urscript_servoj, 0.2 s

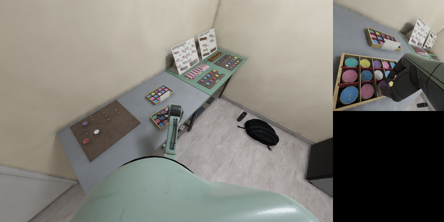R joints 29 11 111 5 -85 -7, 576 -233 909, 2 -1 -100, 93 -36 2, 4, tips 20 39 149, 21 72 150, 8 53 80, -13 50 71. Torso joints 662. Base. Head -20 52. Camera 101 -26 1635, 58 -21 -79, -34 -94 0
servoj([0.5070, 0.1939, 1.9456, 0.0872, -1.4810, -0.1225])
rq_move(245)
set_thumb([0.020, 0.039, 0.149])
set_index([0.021, 0.072, 0.150])
set_middle([0.008, 0.053, 0.080])
set_ring([-0.013, 0.050, 0.071])
set_torso([0.662])
set_base([0.000, 0.000, 0.0000])
set_head([-0.3496, 0.9062])

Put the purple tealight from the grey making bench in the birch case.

servoj([0.5065, 0.1810, 1.9206, 0.0873, -1.4413, -0.1260])
rq_move(255)
set_thumb([0.020, 0.045, 0.147])
set_index([0.022, 0.066, 0.148])
set_middle([0.008, 0.053, 0.079])
set_base([0.000, 0.000, 0.0001])
set_head([-0.3480, 0.9067])
